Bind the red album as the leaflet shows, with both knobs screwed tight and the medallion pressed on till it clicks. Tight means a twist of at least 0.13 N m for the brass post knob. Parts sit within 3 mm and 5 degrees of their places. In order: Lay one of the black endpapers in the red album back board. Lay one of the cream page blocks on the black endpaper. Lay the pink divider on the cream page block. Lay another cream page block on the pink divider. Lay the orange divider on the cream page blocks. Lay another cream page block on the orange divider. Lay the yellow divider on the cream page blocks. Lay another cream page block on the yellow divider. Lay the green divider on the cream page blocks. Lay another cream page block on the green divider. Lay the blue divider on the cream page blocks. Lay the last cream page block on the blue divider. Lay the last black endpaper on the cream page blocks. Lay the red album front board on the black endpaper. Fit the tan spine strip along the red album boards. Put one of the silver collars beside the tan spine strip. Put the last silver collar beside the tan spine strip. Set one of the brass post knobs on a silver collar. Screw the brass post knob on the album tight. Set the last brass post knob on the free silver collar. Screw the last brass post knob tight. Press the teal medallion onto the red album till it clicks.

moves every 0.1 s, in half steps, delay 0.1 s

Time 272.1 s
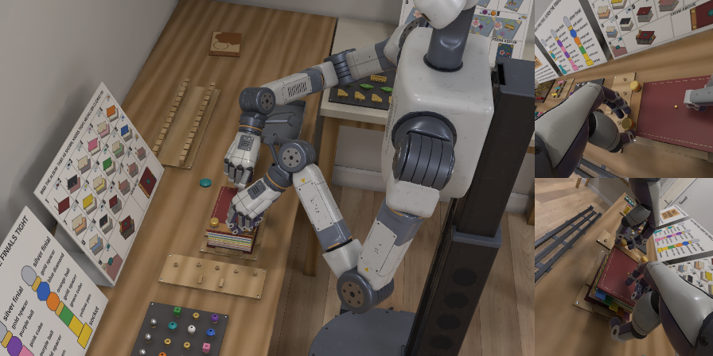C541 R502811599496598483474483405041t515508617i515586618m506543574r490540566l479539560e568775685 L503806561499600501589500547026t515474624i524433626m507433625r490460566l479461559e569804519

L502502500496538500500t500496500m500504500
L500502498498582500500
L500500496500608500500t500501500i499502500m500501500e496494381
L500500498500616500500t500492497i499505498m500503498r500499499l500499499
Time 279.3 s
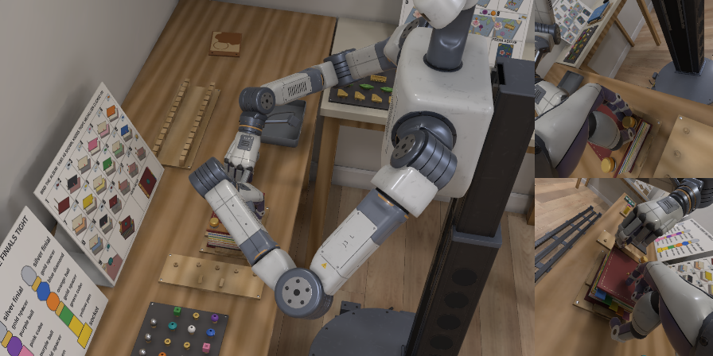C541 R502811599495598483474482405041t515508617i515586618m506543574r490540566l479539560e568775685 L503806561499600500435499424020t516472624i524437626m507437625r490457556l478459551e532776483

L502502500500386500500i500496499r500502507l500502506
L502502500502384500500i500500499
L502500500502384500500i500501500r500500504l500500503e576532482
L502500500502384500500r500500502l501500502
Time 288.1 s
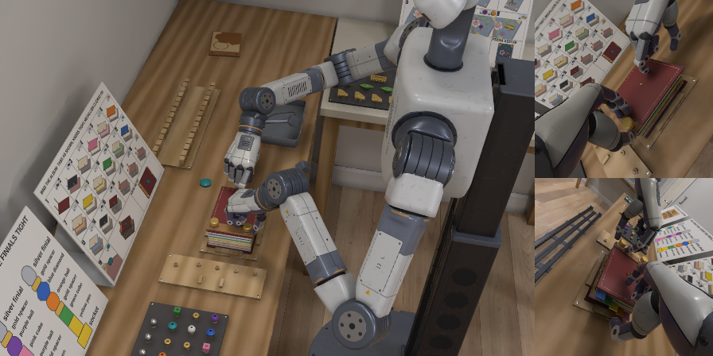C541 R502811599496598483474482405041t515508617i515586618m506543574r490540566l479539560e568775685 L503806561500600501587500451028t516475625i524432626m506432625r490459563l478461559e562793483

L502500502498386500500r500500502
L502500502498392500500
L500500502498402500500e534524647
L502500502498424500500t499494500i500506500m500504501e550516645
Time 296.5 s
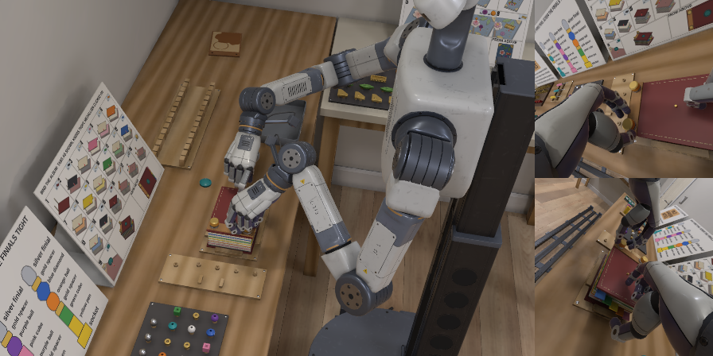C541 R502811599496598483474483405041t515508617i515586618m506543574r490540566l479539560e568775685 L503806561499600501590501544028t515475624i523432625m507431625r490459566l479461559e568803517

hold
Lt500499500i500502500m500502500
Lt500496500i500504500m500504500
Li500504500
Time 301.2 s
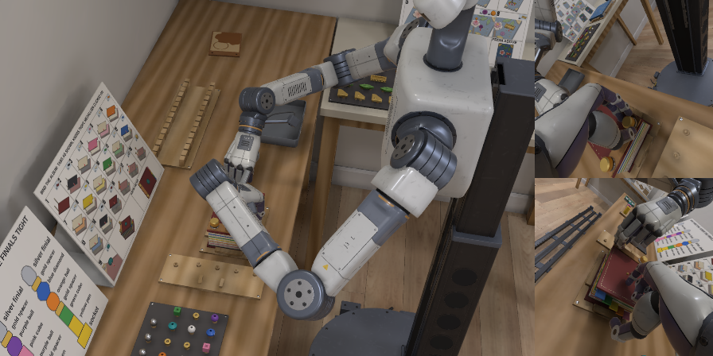C541 R502811599496598483474482405041t515508617i515586618m506543574r490540566l479539560e568775685 L503806561500600500437500422019t518471624i525437626m506438625r491459561l479461555e533777483

L500500502502384500500t498501500i499497499m500496500l500500502
L500500502502382500500r500500502l500500502
L500498500502382502500t499499500r500500502
L500498500500384502500i500501500l500500502e567544514
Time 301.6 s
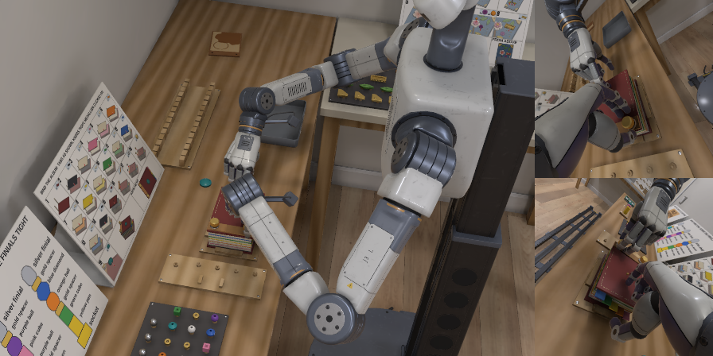C541 R502811599496598483474482405041t515508617i515586618m506543574r490540566l479539560e568775685 L504806561501600499510499400029t516475625i524431626m506431625r491460563l478461557e548780473

L500498502502384502500r499500502
L500498502502382502500
L498498502500382502500
L498498502500382502500
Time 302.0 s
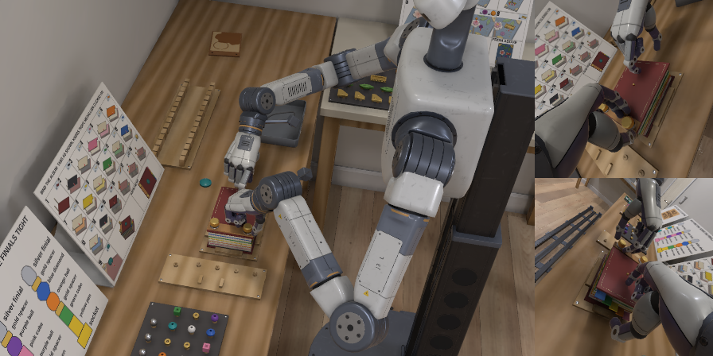C541 R502811599495598483474482405041t515508617i515586618m506543574r490540566l479539560e568775685 L504806561501600500576500436029t515475624i524431625m506431625r490460566l478461559e560790479

L498498502500380502500
L500498500498384502500
L502498500498392500500
L500498502498400502500e532524645
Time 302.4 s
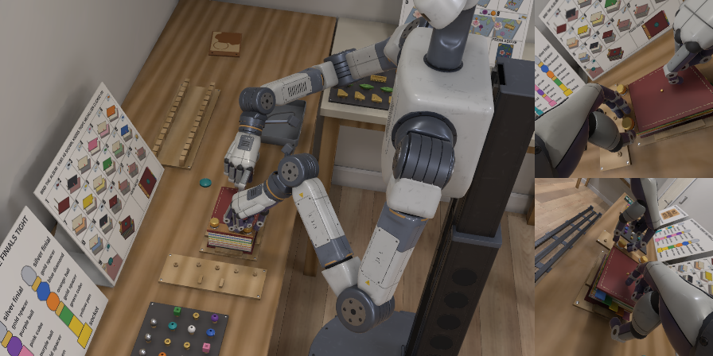C541 R502811599496598483474482405041t515508617i515586618m506543574r490540566l479539560e568775685 L503806561500600500600500507029t515475624i524432625m506431625r490460566l478461559e566801502

L500498502498422502500e550516641
L502500500498456500500
L502500498
hold
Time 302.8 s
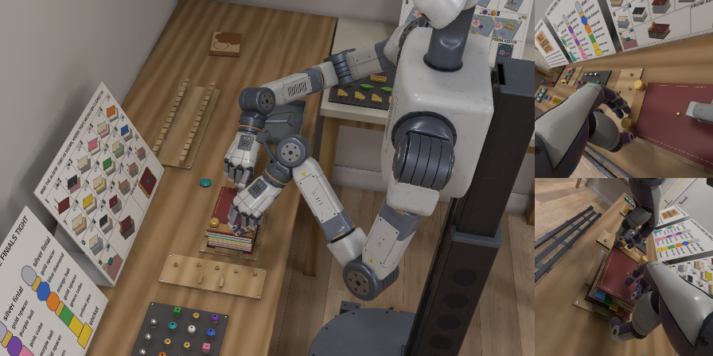C541 R502811599496598483474482405041t515508617i515586618m506543574r490540566l479539560e568775685 L504806561500600500583500556029t515475624i524432625m506431625r490460566l478461559e573804526

L500500498500498500500t500495500i500505500m500505500
L500500500
Lt500495500i500506500m500505500
Lt500495500i500506500m500505500
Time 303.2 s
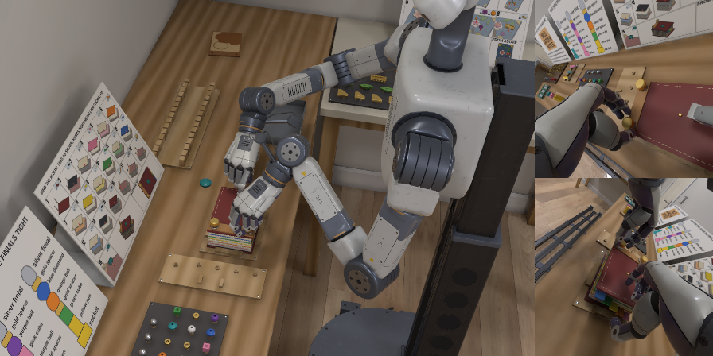C541 R502811599496598483474482405041t515508617i515586618m506543574r490540566l479539560e568775685 L504806561500600500582500557022t515472624i524435626m506435625r490460566l478461559e573804526

Li500506500m500505500
Lt500501500i500506500m500505500
Lt500495498i499503499m500501499
Lt501485495i498506497m500505497r500499498l501500498
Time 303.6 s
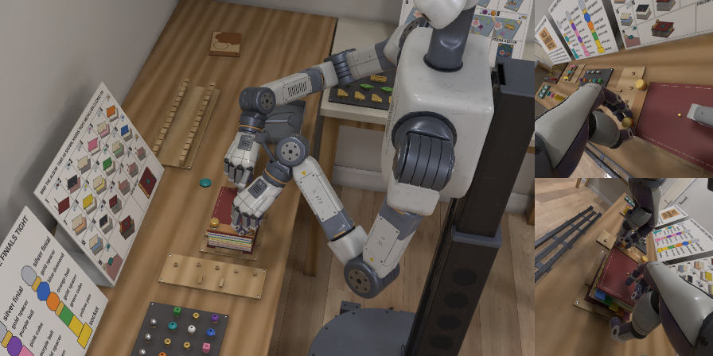C541 R502811599496598483474482405041t515508617i515586618m506543574r490540566l479539560e568775685 L503806561500600500582500557016t515471625i524441626m506439626r490460566l478461559e573804526

Lt502475492i498509496m500508496r500500497
Lt502474491i498511496m500510496l501499497
L500498498500508500500m500510495r500500497
L500498498500526500500i498512496r500500497l501500498
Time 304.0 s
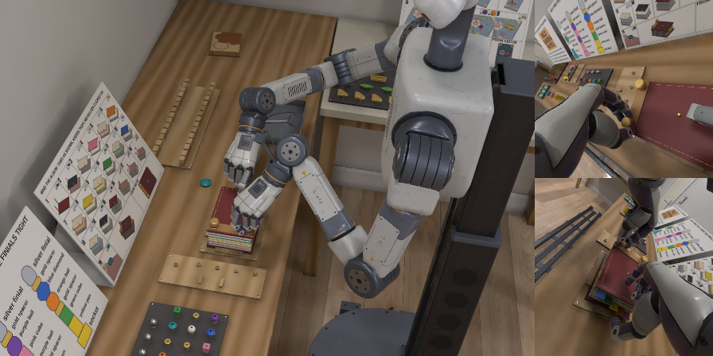C541 R502811599495598483474482405041t515508617i515586618m506543574r490540566l479539560e568775685 L504806561500600500582500557013t516468624i524441625m506439625r490460563l479460557e573804526

L498498498500540500500m499511495l500500498
L498498500500546500500r500500497l500500498
L500498500502548500500
L500498500502548500500t498476491m500508496r500499497l500499498
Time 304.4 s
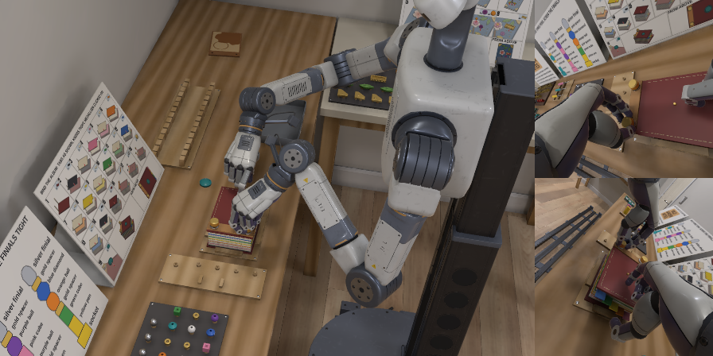C541 R502811599495598483474482405041t515508617i515586618m506543574r490540566l479539560e568775685 L504806561500600499594500535012t519468624i524441626m506441624r490460560l479460554e573804520

L500498500500548500500
L498498498500548502500
L498498498500548500500t495478491m500509496r500499498l500499498
L498498500500550500500
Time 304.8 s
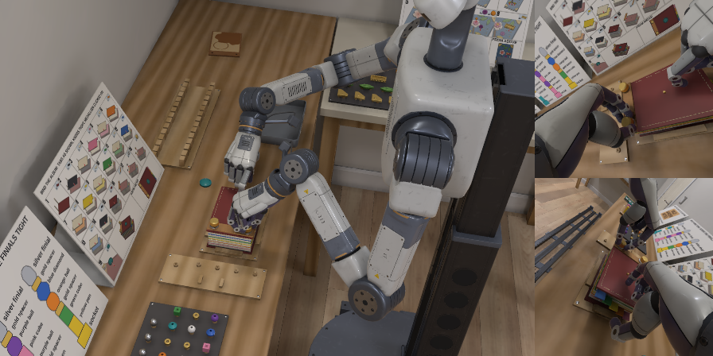C541 R502811599495598483474482405041t515508617i515586618m506543574r490540566l479539560e568775685 L504806561500600500600500503011t521467624i525441626m505441624r490459558l478459553e574804510

L498498500500540500500t493478491i497513495r500499499
L500498502502524502500
L500498502t490478491m501506497r500498499
hold
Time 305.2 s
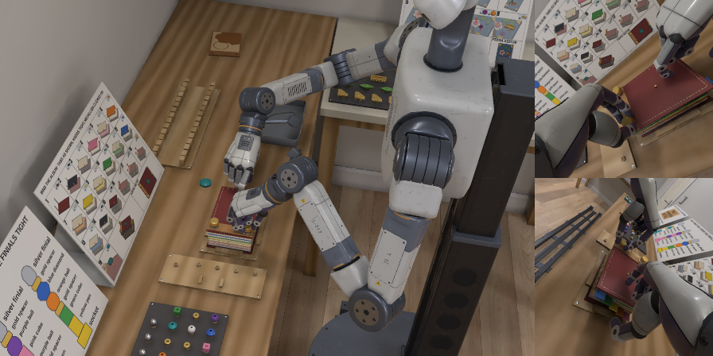C541 R502811599496598483474482405041t515508617i515586618m506543574r490540566l479539560e568775685 L504806561500600500598500481009t522466624i524440626m505443624r490458556l478458551e572802502

Lt489479491
L500498502500502500500
L500498502500516500500t487479491m501505497
L500498502500532498500
L500498502500530498500
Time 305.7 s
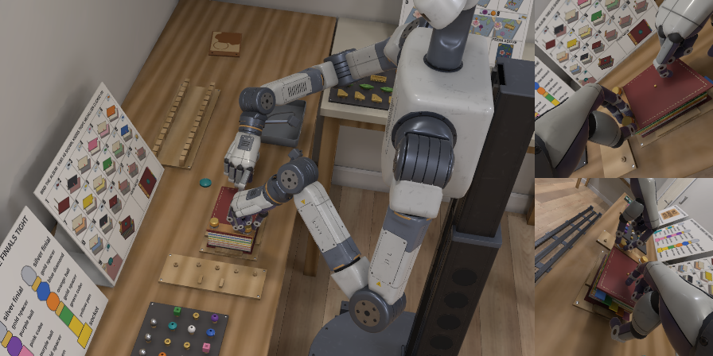C541 R502811599496598483474482405041t515508617i515586618m506543574r490540566l479539560e568775685 L504806561499600500598500478010t522466624i525440626m505443624r490457556l478458551e573802501

hold
hold
hold
R500492502 L500498504500506500500t494488496i498508497m500502499
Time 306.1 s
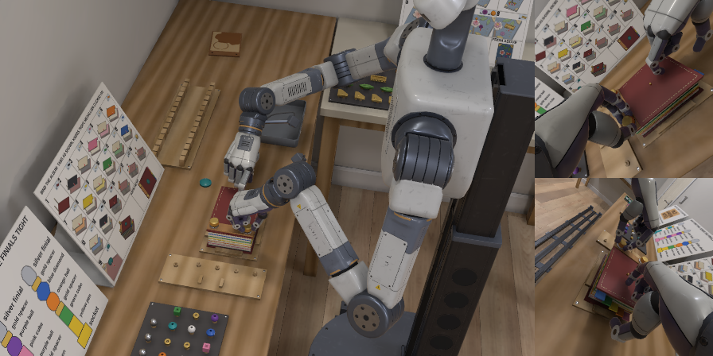C541 R502811599496598483474482405041t515508617i515586618m506543574r490540566l479539560e568775685 L503806560500600500594500466010t522466624i525439626m506443624r490457556l478458551e571801497

R500482504 L500498504500510500500t499499500i500501500m500501500
R501466512 L500498504500512500500t500502500i500498500m500498500
R504456520 L500496504500512500500t500503500i500496500m500495500
R507450537 L502486504t497508500i500490500m500488501r500501502l500501501
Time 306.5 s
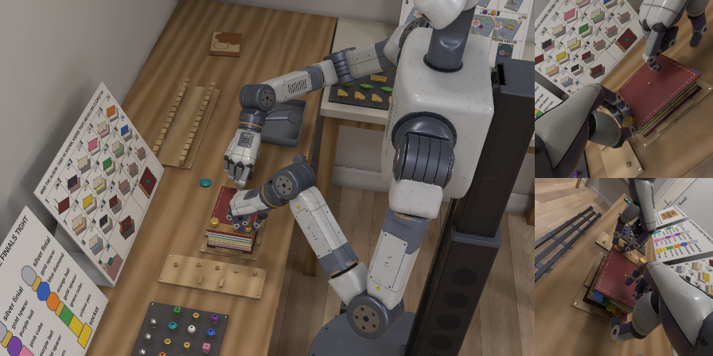C541 R502808600495598483474483405041t515508617i515586618m506543574r490540566l479539560e567774686 L503806560500600499593500462012t523469624i525438626m505444624r490457556l478458551e571800496

R510452549 L502474502t494510500i500490500m501485501r500502504l500502504
R508462545 L500464500t493508500i499494500m501489501r500503505l501503504
R507474535 L500464500t495503500m501496501r500501506l501501505
R502488518 L500474500t498499500
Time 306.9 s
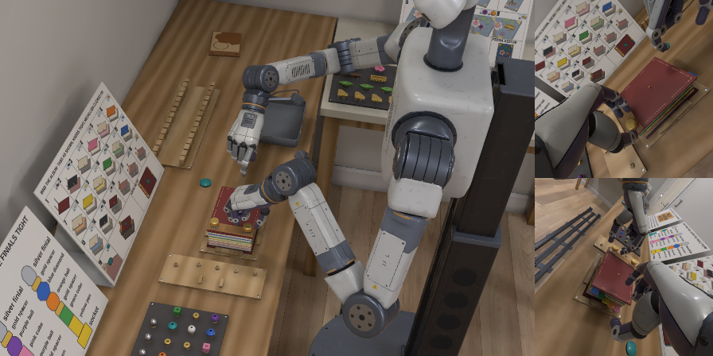C541 R503799608495598483474482405041t515508617i515586618m506543574r490540566l479539560e570769692 L504802561499600500591500459034t518478624i524428626m506429625r490459559l478460554e568800496

Li500501499r500500504l500500503
hold
Lt499500500r500500502l500500502
Lr500500502
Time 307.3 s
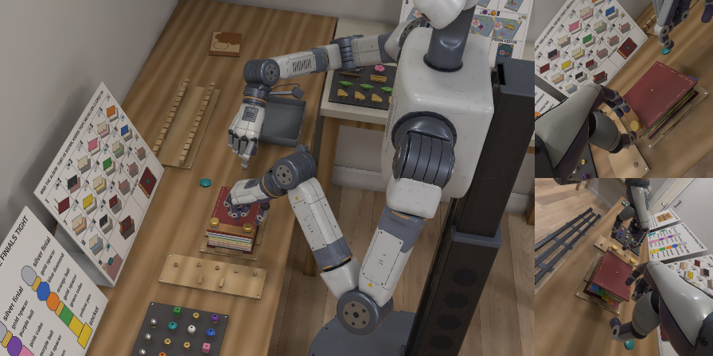C541 R504797610495598483474482405041t515508617i515586618m506543574r490540566l479539560e571767694 L504799561500600500591500459033t516477624i524429625m506429625r490460565l478461558e565799498

hold
hold
L498502500
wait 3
L495494488
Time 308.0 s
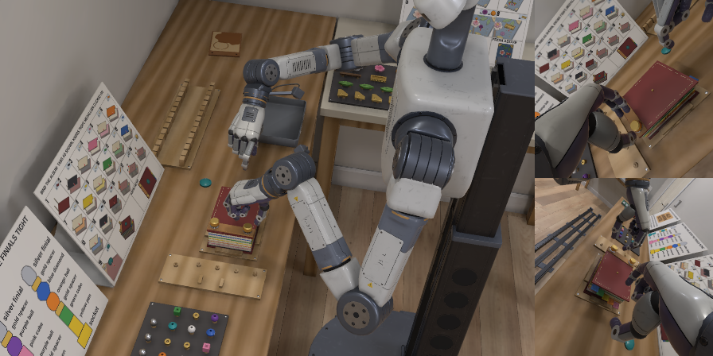C541 R504797610495598483474482405041t515508617i515586618m506543574r490540566l479539560e571767694 L503799561500600500591500459033t515477624i524429625m506429625r490460566l478461559e565799498

R498500500t500503497i500495493 L490488473
R490500505502502498500t500505492 L479478444500504500500
R475504512506504499500t500505492i501495492 L471474417500508500500
R446512525512506497500t500504493i501496495 L461470392500512500500
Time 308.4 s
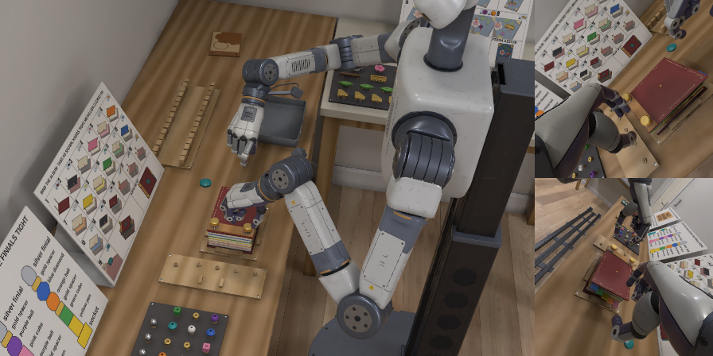C541 R503797611496599484473483405035t515512612i515581611m506543574r490540566l479539560e570767693 L501796554500600499591500458033t515477624i524429625m506429625r490460566l478461559e564798494

R419520537516508495500t501504496i501495497 L458472378500518500500t500499500i500499500m500501500
R404532546519510494500t501503498i499500500 L453470370500520500500i500501500
R408546544516508495500t501505499i501497499m500500499r500500499l500500499 L451472367500522498500i500499500
R429562536512506497500t500502500i500499500m500500501r499500500l501500500 L453472370500522500500i500501500
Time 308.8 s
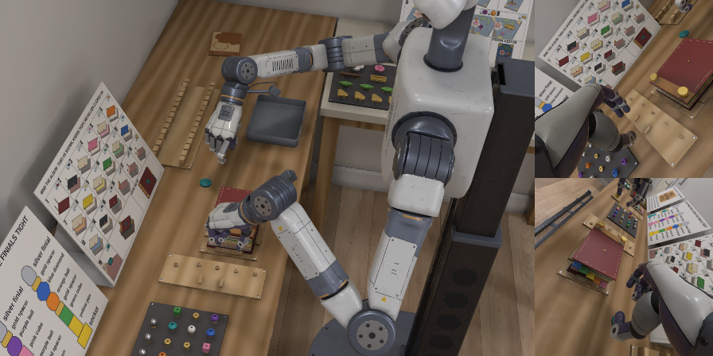C541 R488802618499600494467494406029t516517607i516577608m506543574r490540566l479539560e562766689 L492791530500600499585500447032t515477624i524429625m506430625r490460566l478461559e565790477

R449572528508504499500t500504499i501494498m500500499r500500499l500500499 L456474376500522500500
R464576519t500499500i500499500m500500501r500500501l500500501 L468478405502516500500e499468462
R471574514t500499500i500501500 L478484434500510500500e496480480
R479560510502500500500 L489492467500506500500
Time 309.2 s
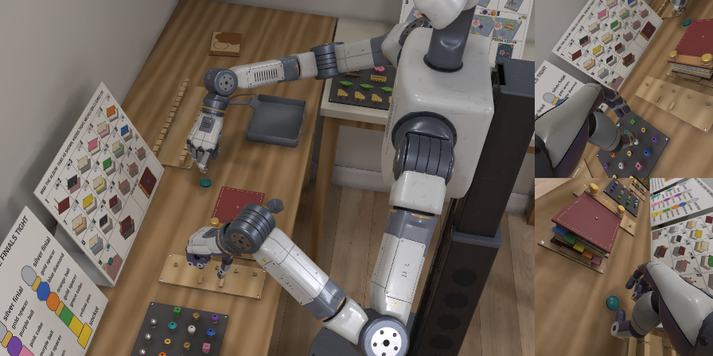C541 R478816623500600499465499406024t516519606i517573607m506543574r490540566l478539559e556768683 L485786508500600500577500437032t515477624i524430625m506430625r490460566l478461559e565781465

R487542509 L495498488
R494520503
hold
hold
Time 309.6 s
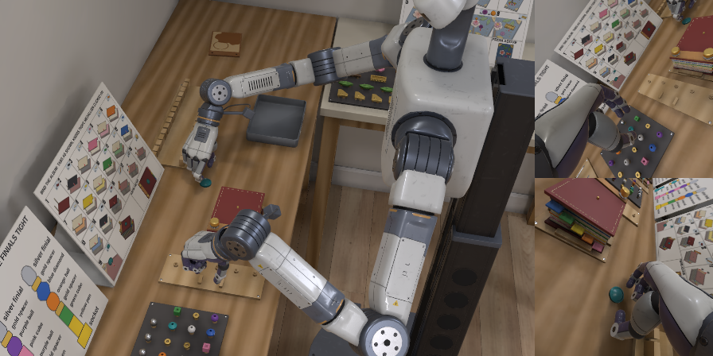C541 R475823625500600499466500406026t516518607i516576607m506543575r490540567l478539560e555770680 L483785506500600500576500435032t515477624i524430625m506430625r490460566l478461559e565780464

hold
R499508490
R500514480
R502522478
R501526488502502502500
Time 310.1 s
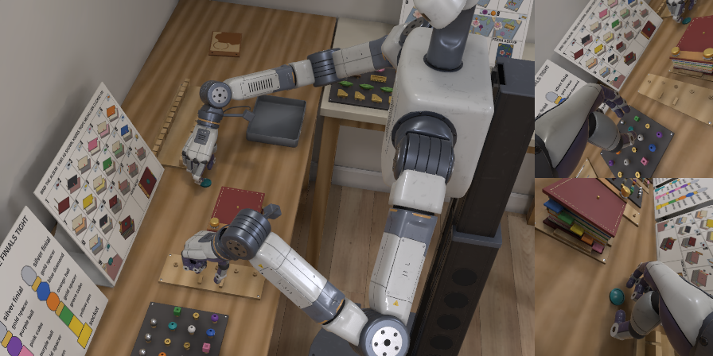C541 R475825623500600500465500406026t516518607i516576607m506543575r490540567l478539560e555771679 L484785506500600500576500435032t515477624i524430625m506430625r490460566l478461559e565780464

R500526496
R500520498
R500512500
hold
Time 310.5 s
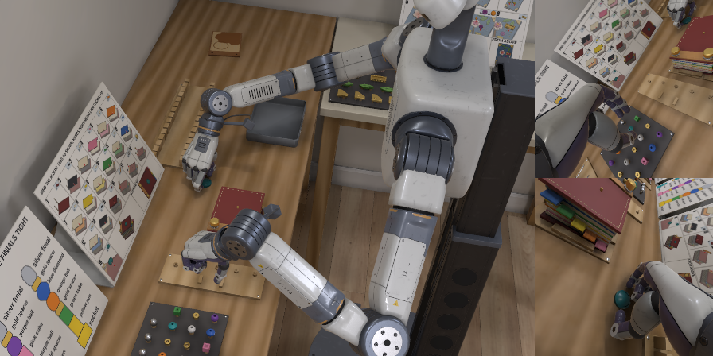C541 R475829621500600500465500406026t516518607i516576607m506543575r490540567l478539560e555773677 L484785506500600500576500435032t515477624i524430625m506430625r490460566l478461559e565780464

hold
Rt501505500i500495501
hold
hold
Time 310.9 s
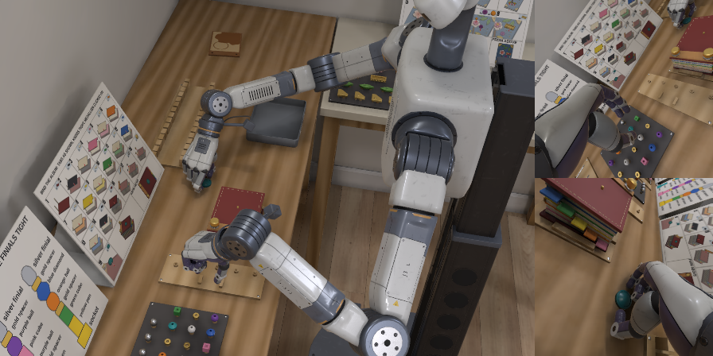C541 R475829621499600500465500406023t516521607i516574607m506543575r490540567l478539560e555773677 L484785506500600500576500435032t515477624i524430625m506430625r490460566l478461559e565780464

Ri500495500
Ri501495500
Rt500502500i501495500
Rt500503500i500495500
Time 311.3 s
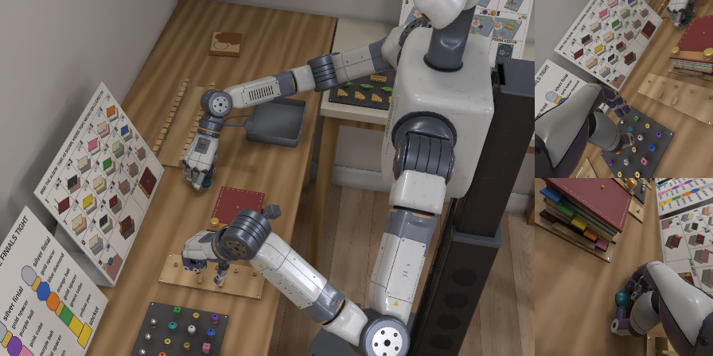C541 R475830621499600500465500406017t517523607i517568607m506543575r490540567l478539560e555773677 L484785506500600500576500435032t515477624i524430625m506430625r490460566l478461559e565780464

Rt500501499i500499499m500500499r500500499l501500499
Rt500502499i500497499m500500497r500500497l501501498
Rl501500497
Rt501504499i501496499m500500497r500500497
Rt500503499m500500497r500500497l500500498
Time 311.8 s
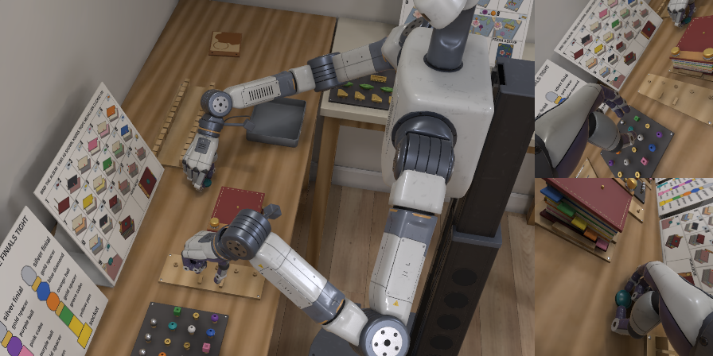C541 R475830621499600500465500406016t517525606i517567607m506543572r490540564l479539558e555773677 L484785506500600500576500435032t515477624i524430625m506430625r490460566l478461559e565780464

Ri501495499
Rt500503499m500500498r500501498l500501498
R500500498t500504498i501494498m500501498r500501498
R500496498
R500482498m500500498r500501498l500501498
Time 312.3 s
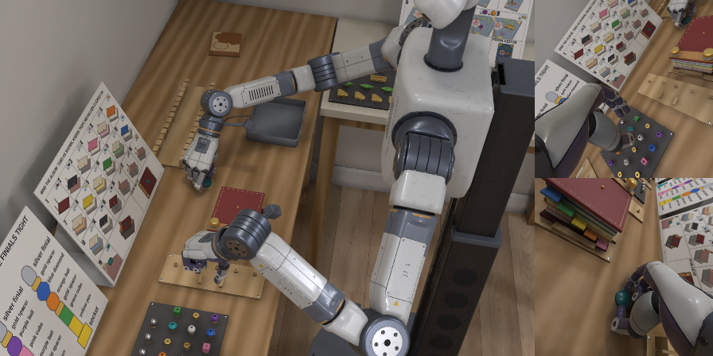C541 R475829621499600500465500406015t517525607i518567608m506544569r490541561l479540555e555773677 L484785506500600500576500435032t515477624i524430625m506430625r490460566l478461559e565780464

R500462496500498500500
R503432492t500506498i501492497m500500498r500501498l500501498
R507398485500496500500e486464523
R515390465500494500500t500507497m500501498r500501498l500501499e482462519
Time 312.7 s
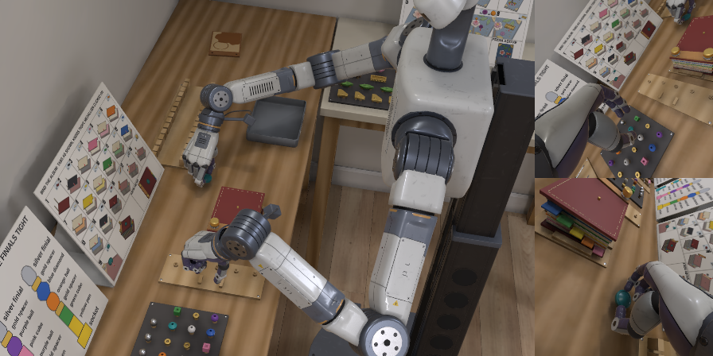C541 R476823620500600500465500406015t517525607i518567608m506544566r490542559l478541553e555771678 L483785506500600500576500435032t515477624i524430625m506430625r490460566l478461559e565780464

R527408440500492498500
R542448411500488498500i501491497m500501498r499501498l500500499
R552480388498486498500
R559502377498486500500
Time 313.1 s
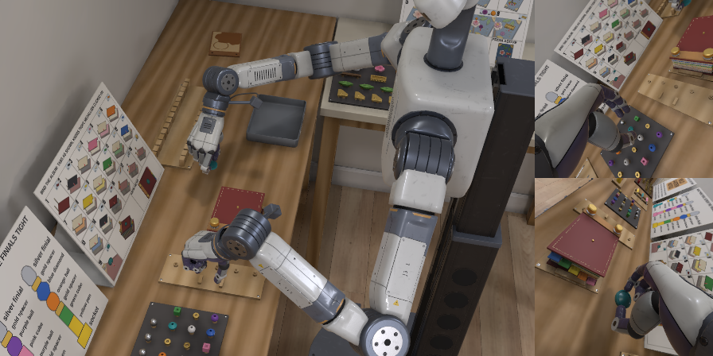C541 R480805610500600501470500405016t517525607i517567608m506545564r490543557l478542552e551766680 L484785506500600500576500435032t515477624i524430625m506430625r490460566l478461559e565780464

R559512377500486500500
R549514398500486500500
R532518432
R515518467498496500500
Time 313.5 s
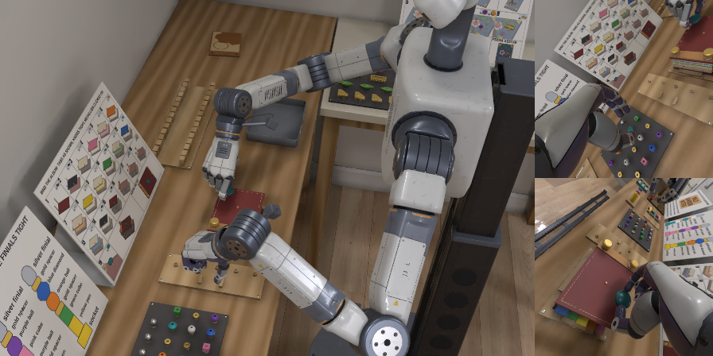C541 R492807586500600500481500402016t517525607i517567608m506545564r489543556l478541551e547771669 L484785506500600500576500435032t515477624i524430625m506430625r490460566l478461559e565780464

R505510488498498500500
hold
hold
R500500500
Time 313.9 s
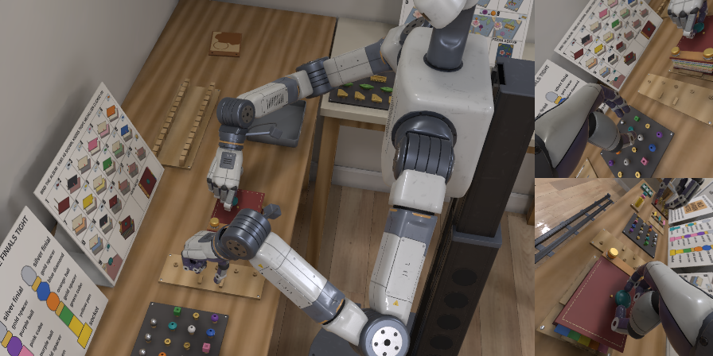C541 R493809583500600500482500402016t517525607i517567608m506545564r489543556l478541551e547772668 L484785506500600500576500435032t515477624i524430625m506430625r490460566l478461559e565780464

R502502500
R512506497
R522508496502500500500
R522510496
R516510497
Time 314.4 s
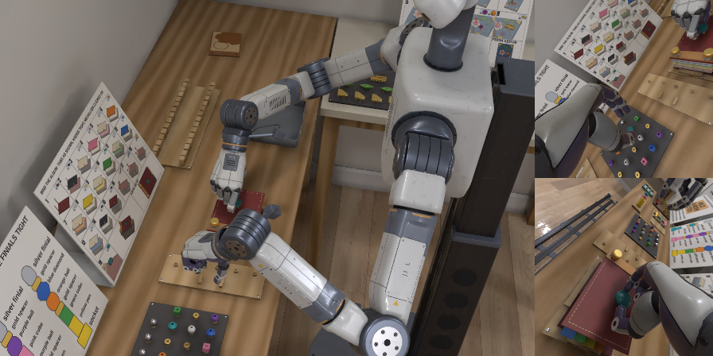C541 R496810582500600500482500402016t517525607i517567608m506545564r489543556l478541551e548772668 L484785506500600500576500435032t515477624i524430625m506430625r490460566l478461559e565780464

R508514497
R504514498
R500514500
R500514500
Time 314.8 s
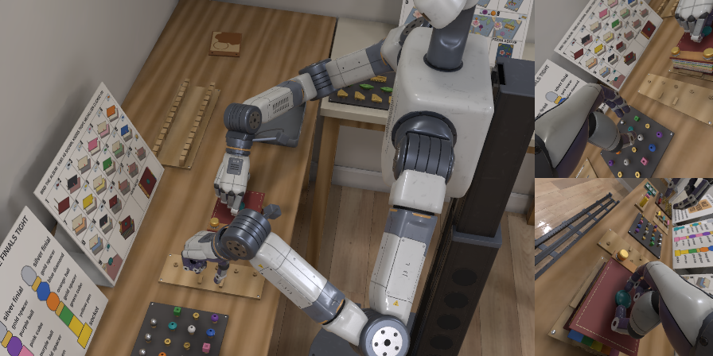C541 R497812582500600501482501402016t517525607i517567608m506545564r489543556l478541551e550774669 L484785506500600500576500435032t515477624i524430625m506430625r490460566l478461559e565780464

R500512500
R502510500
hold
hold
hold
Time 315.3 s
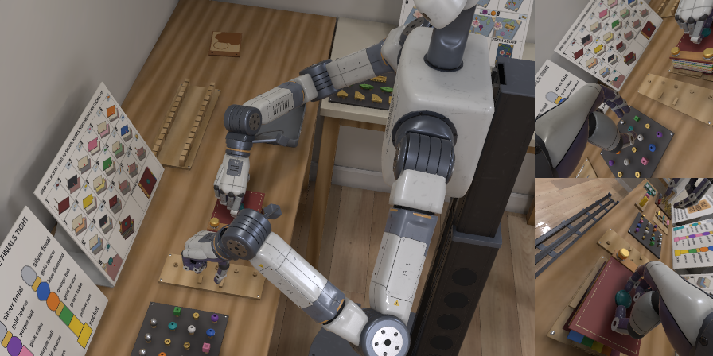C541 R497813582499600500482500402016t517525607i517567608m506545564r489543556l478541551e550774669 L484785506500600500576500435032t515477624i524430625m506430625r490460566l478461559e565780464

R502506500
hold
hold
R500500500500500500500
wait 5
R500502500t500504499i501494498
R500504500t500501500i500499500
R502506502t500498500i500502500
Rt500496501i500504500
Rt499492501i499508500m500499502r500499501l500499501
